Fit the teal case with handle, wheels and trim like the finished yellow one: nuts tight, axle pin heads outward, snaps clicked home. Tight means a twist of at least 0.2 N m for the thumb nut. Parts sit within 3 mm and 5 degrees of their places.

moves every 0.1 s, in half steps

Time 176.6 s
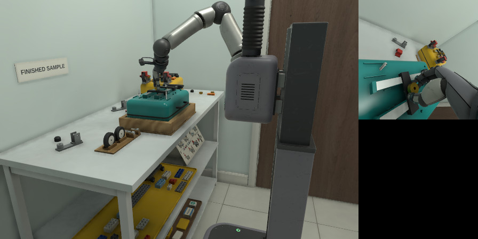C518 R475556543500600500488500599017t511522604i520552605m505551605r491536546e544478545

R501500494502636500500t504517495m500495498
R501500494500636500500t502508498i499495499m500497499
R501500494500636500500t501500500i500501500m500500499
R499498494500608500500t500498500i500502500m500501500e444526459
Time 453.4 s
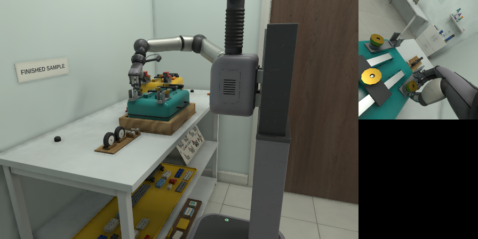C518 R454556537500600502467502405013t511526604i520555605m505548604r491536547e527509589

R505498493498630502500t508512496m500499499
R506498489498628502500i499491498m500499500
R504498489498624502500i499492498
R504498489498624502500t509514496i499491498
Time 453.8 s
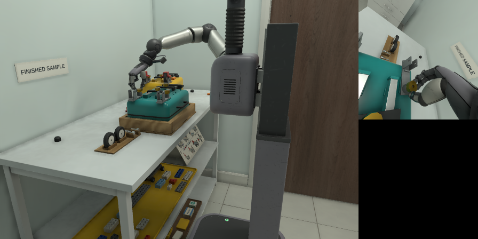C518 R454556537501600501413502451014t511525604i520555605m505549604r491536547e536495585

R506498491497624504500
R504496491499624504500t506509498i499495499e498382345
R502496490499626504500t502502500i500499500m500500499e484412343
R502498490499616504500t501499500i500501500m500501500
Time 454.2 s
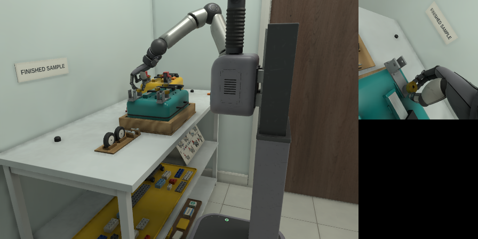C518 R455556537501600500402501519015t509524604i520555605m505549604r491536547e536476563

R501498492499580504500t502498500i500503500m500502500
R503500494500530502500t503497500i500504500m500503500
R503500496500462502500t503496500i500506500m500507500r500500501
R502500498500412500500t503494500m500511500r500499504e526536602
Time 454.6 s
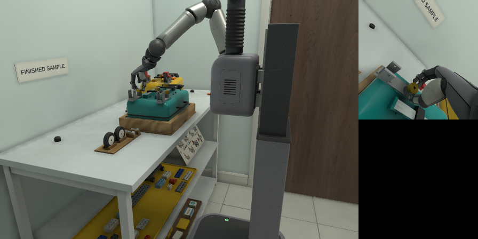C518 R455556536500600500410500543024t510520604i520559605m505554604r491536547e535472553

R502500498498386500500t502496501i500503500m500511501r500498505e526570647
R502500500498382500500m500506501r500498506
R500500502500382502500t501500500m500501501
R500500502500384502500r500500503
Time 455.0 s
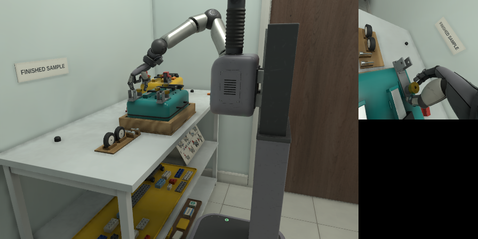C518 R456556536501600500402501480034t512516605i520562605m505564605r491533554e538485577

R500500502500382502500t501507500i500494500m500493500
R500498502500376502500m500489500
R500498500498386502500t500505500i500494500m500494500
R500498498497420504500t500505500i500499500m500499500
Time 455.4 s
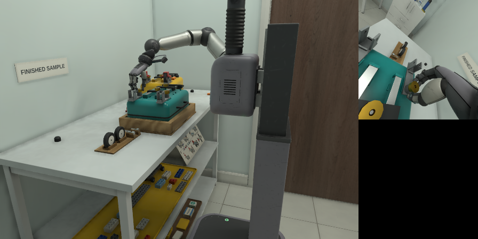C518 R455556537501600501436501423022t513522605i520558606m505556606r491534555e533504589

R503498496m500501499
R505498497500484502500t500502499i500496499m500497499
R503498496t501515495i499488497m500489497r500500499
Rt503527488i498481494m499483493r500500497
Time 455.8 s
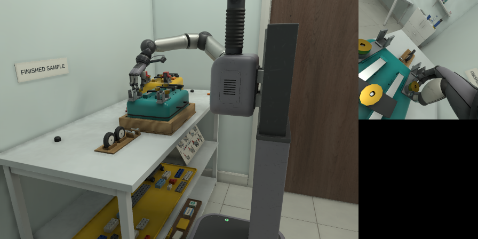C518 R455556537500600499451499413019t513525604i520558606m505556606r491534555e531507590

Rt504532484i497480492m499482491
Ri497481493r500500498
Rt505532484i497480492m500483492r500500498
Ri497479492r500500498
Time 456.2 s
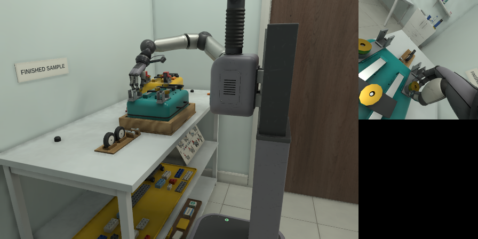C518 R455556537500600499451500413015t512527604i520556605m503553605r491534552e531507590

Rt505530485i497480493m501484493r500500498
Rt504528487i497481494m502486494r500501498
Rt504526488i498482494m503488494r500501498
Rt503523491i498484495m502488495r500501498
R503498496502502500500t503519493i498486496m501490496r500501498
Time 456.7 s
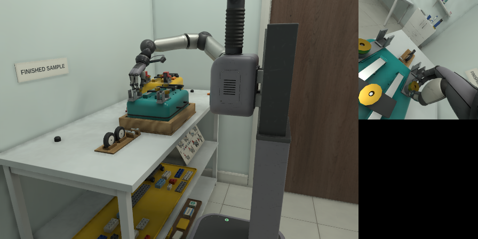C518 R455556537500600499451500413016t512526604i521556606m505553605r491535548e531507590

R505498497502518500500t502516494i497488496m500491496e509496504
R505498497502538500500t502514495i497489497m500492497r500501499
R504498499500556500500
R502498498500564500500t504519494i498487496m500490496
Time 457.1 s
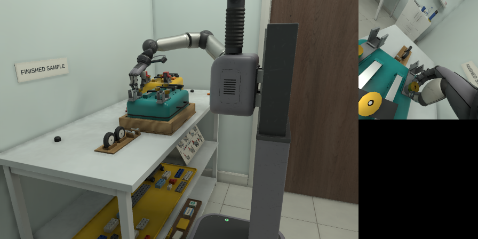C518 R455556536500600500441500419017t511525604i520556606m505554605r491536547e533505590

R502498498500568500500t505524490i498484494m499487494
R502498498500570500500t505525490
R502498498500570500500e520430457
R502498498502570500500t505526488i496484494m500487494
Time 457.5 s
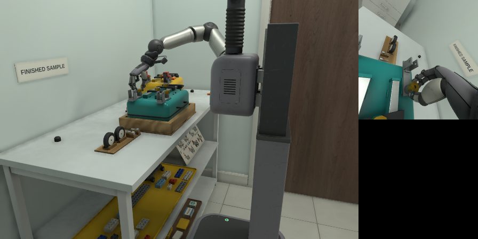C518 R455556536500600500412500452016t512525604i521555605m504553605r491536547e537495586

R502498498502568500500
R500496498502568502500t505526489e505422426
R500496498500558502500t506528488i498483494
R500496500500544502500t505528487m500487494
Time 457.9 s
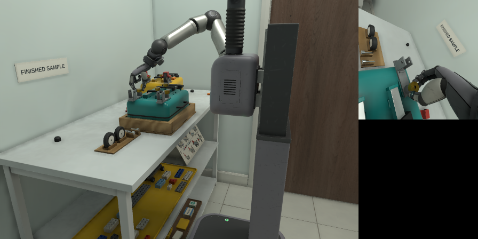C518 R456556536500600500401500487016t512525604i520555606m505553605r491536547e538483575

R500498500500532500500t505527488
R500500498500490500500
hold
hold
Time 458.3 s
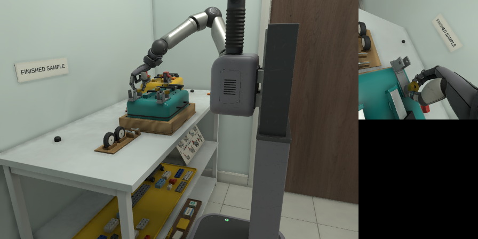C518 R456556537500600500400500492016t513525604i521555606m506552605r491536547e538482573

hold
R501498496
R501498496500506500500t503524490i496485495m499490496
R501498496500522500500t503523491m499491496
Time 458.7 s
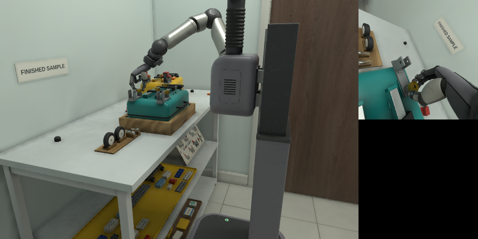C518 R456556537500600500401500490016t514525604i521555606m505552605r491536547e538482574

R500498498502536500500t503522491i497486495e496470457
R500498498502544500500
R500498498500548500500t503523491
R500498498500548500500t503525490i498484495m500490496
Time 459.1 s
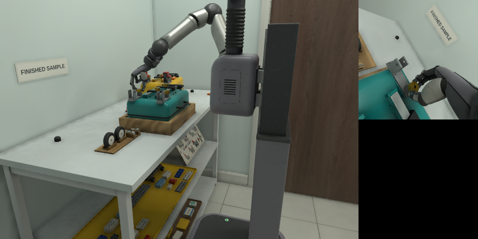C518 R456556537500600500401500512016t513525604i520555606m505552605r491536547e537477566

R500498498500548500500t503526489i498484494m500489495
R498498498500548500500
R498498498502548500500t504525490
R500498498502550500500m500490496
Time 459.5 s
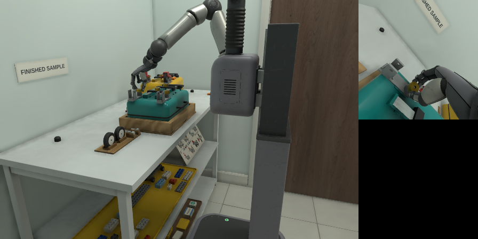C518 R456556536500600500408500539016t512525604i520555605m505552605r491536547e535473556

R500498498500550500500e482490452
R500498498500548500500
R500498498500542500500t506524491i497486495
Rt506523491
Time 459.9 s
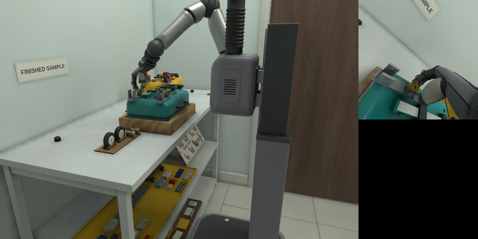C518 R456556536500600500422500562016t511525604i520554605m505553605r491536547e532471548

Ri498487496
Rt507522492
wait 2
Rt504513497i498493498m500495498
Rt500501500i500499500m500499500
Rt500499500i500501500m500501500
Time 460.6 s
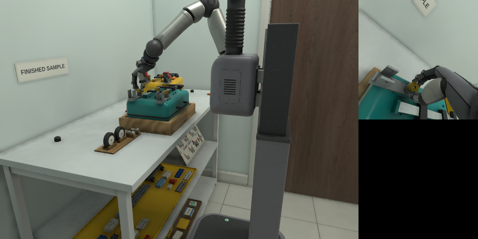C518 R456556536500600500425500566018t511524604i521555606m506554606r491536547e532471547

Rt500498500i500503500m500502500
Rt500497500i500504500m500504500
Rt501494500i500507500m500508500r500499502
Rt501494500i499505500r500499504
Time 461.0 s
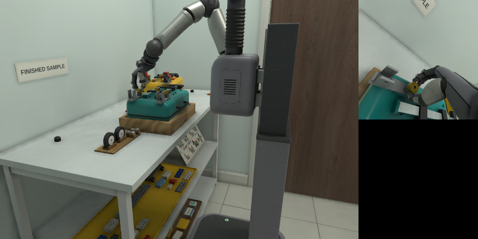C518 R456556536500600500425500566024t511521604i521558606m506557606r491536547e532471547

Rt501496500r500499504
Rt501498500r500499505
Rr500499504
Rt501500500r500499504
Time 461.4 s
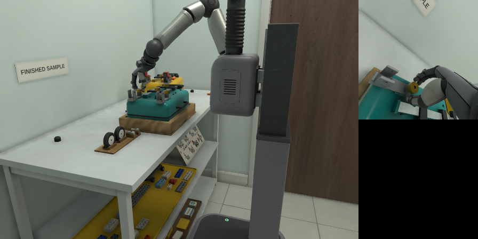C518 R456556536500600500425500566034t512516604i520562606m506563606r491534553e532471547

hold
hold
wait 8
R499498496t500504500i500494500m500495500
Rt500511500m500494500
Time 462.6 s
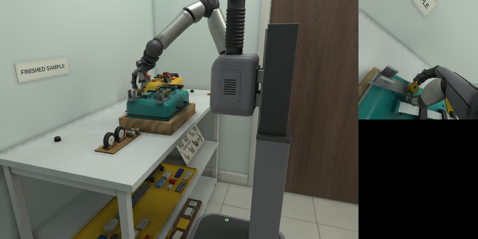C518 R456556536500600500425500566032t513517604i520561606m506562606r491534556e532471547

Rt500507500i500493499m500494499
Rt500504500i500494500m500494500
Rt501504499i500497499m500497499
Rt502517495i499492498m499493497r500500498
R500500498t503528488i498487495m499488494
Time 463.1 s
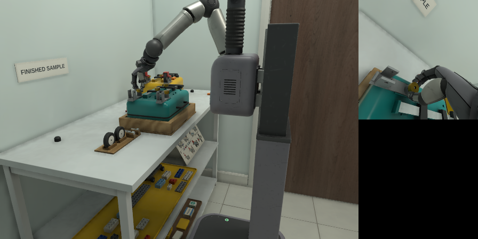C518 R455556536500600500425500566019t512523605i520555605m505555605r491534555e532471546

Rt504531485i498484494m499486493r500500497
Rt505531486i497483494m500486494
Ri497483494m500486494r500500498
Rt505530486r500500498
Rr500500498
hold
Rt505529487i498484494r500501498
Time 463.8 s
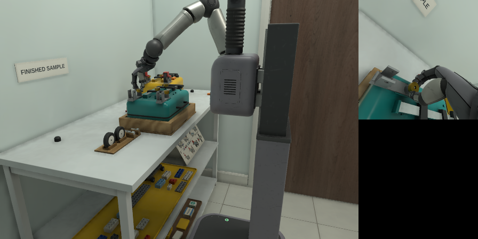C518 R456556536500600500425500566016t511525604i520554605m506554605r491534549e532471546

hold
Rt505528488m499487495r500501498
hold
Rt505527488i497485495m499488495r500501498
Rt505526489
Rm500489495r500501499
Rt505527489m500488495
Rt506528487i499484494
hold
Rt505527488
R498498498500504500500
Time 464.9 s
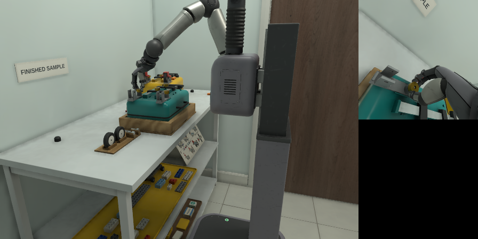C518 R456556536500600500425500566016t512525604i521554605m505554605r491536547e532471546

R498498498500514500500
R498498498500526500500t505526489i496485495
R498500498500534500500
R498500498500538500500e480504474
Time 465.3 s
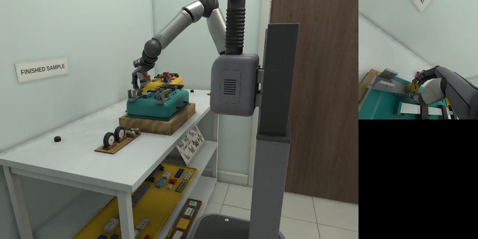C518 R455556536500600500433500574017t511525604i520554605m506554605r491536547e530471543

R500500498500540500500
R500498498500540500500
R500498498500532500500t508525490i498486495m499488495
R502498498500524500500t509525490
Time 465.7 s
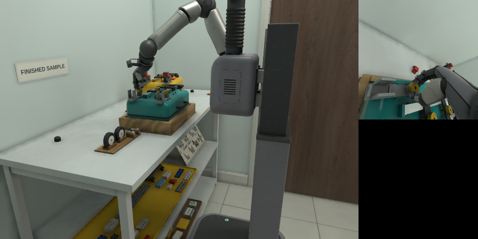C518 R455556536500600500449500586017t509525604i520554605m506554605r491536547e527472539

R502498498500518500500i498487495
R502500498500516500500
R502500498500514500500t510525490
R502498498500514500500
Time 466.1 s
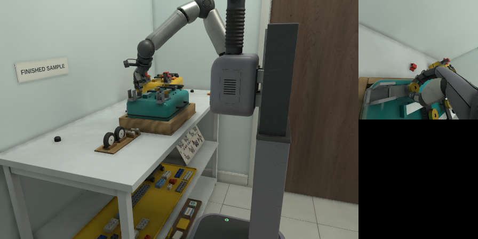C518 R455556536500600500459500591017t510525604i520554605m505555605r491536547e526472537

R500498498500514500500t510526489i498485495m499487494
R500498498500516500500
R500498498500516498500t510527488
R500498498500514500500
